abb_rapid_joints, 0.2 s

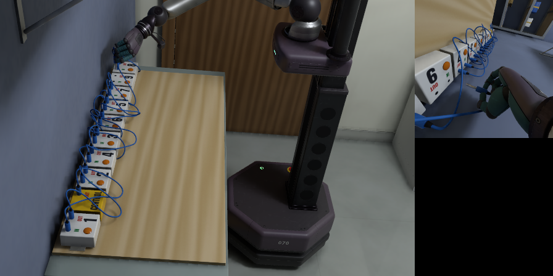R joints 38 89 75 77 -26 15 -136, 755 141 158, 86 18 -47, -20 98 0, 2, tips 18 34 106, 18 57 108, 6 45 62, -10 42 56, -22 41 51. Torso joints 795. Base. Camera 449 1804 1111, -3 -79 -61, -100 -2 7
MoveAbsJ [37.8,88.6,74.7,76.6,-26.0,15.4,-135.6], vmax, fine, tool0;
g_MoveTo 2.1;
Set_thumb [18.5,34.2,105.8];
Set_index [18.4,57.5,107.8];
Set_middle [6.4,45.1,62.4];
Set_ring [-9.8,42.4,56.0];
Set_little [-21.7,41.4,51.2];
Set_torso [794.7];
Set_base [0.0,0.0,0.0];

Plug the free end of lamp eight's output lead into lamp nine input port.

MoveAbsJ [37.2,92.8,76.6,74.1,-26.7,15.9,-140.2], vmax, fine, tool0;
g_MoveTo 0.0;
Set_thumb [18.7,41.1,102.7];
Set_index [19.6,50.7,104.4];
Set_middle [6.5,45.2,62.3];
Set_ring [-9.9,42.6,55.7];
Set_little [-21.3,41.4,51.2];
Set_torso [790.6];
Set_base [0.0,0.1,0.0];
